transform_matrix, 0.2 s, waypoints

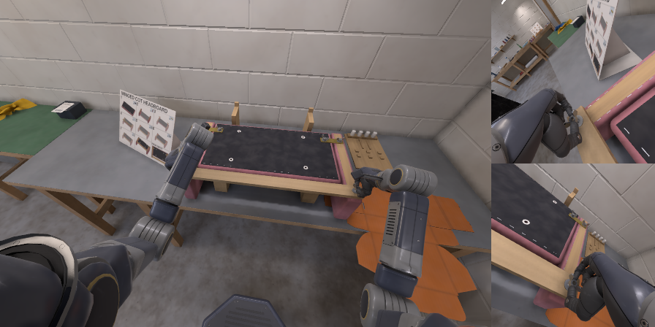R 543 -330 178, -1 0 -100, 100 -8 -1, 4, tips 17 33 107, 18 59 108, 6 45 63, -10 43 56, -22 41 51. L 536 330 175, 0 1 -100, -10 -100 -1, 4, tips 18 -33 106, 18 -59 108, 6 -44 63, -10 -42 56, -22 -42 51. Base. Camera 112 12 739, 66 10 -75, 16 -99 0
right matrix: 0.077 0.997 -0.005 0.543 0.997 -0.077 0.004 -0.330 0.004 -0.006 -1.000 0.178; gripper: 0.004; thumb: 0.017 0.033 0.107; index: 0.018 0.059 0.108; middle: 0.006 0.045 0.063; ring: -0.010 0.043 0.056; little: -0.022 0.041 0.051
left matrix: 0.995 -0.100 -0.001 0.536 -0.100 -0.995 0.008 0.330 -0.002 -0.008 -1.000 0.175; gripper: 0.004; thumb: 0.018 -0.033 0.106; index: 0.018 -0.059 0.108; middle: 0.006 -0.044 0.063; ring: -0.010 -0.042 0.056; little: -0.022 -0.042 0.051
base: 0.000 0.000 0.000

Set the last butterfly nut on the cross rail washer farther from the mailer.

right matrix: 0.077 0.997 -0.006 0.545 0.997 -0.077 0.005 -0.330 0.004 -0.006 -1.000 0.174; gripper: 0.000; thumb: 0.017 0.035 0.105; index: 0.019 0.053 0.105; ring: -0.010 0.042 0.056; little: -0.021 0.041 0.052
left matrix: 0.995 -0.100 -0.001 0.539 -0.100 -0.995 0.008 0.330 -0.002 -0.007 -1.000 0.172; gripper: 0.000; thumb: 0.018 -0.037 0.104; index: 0.019 -0.054 0.105; little: -0.021 -0.041 0.052
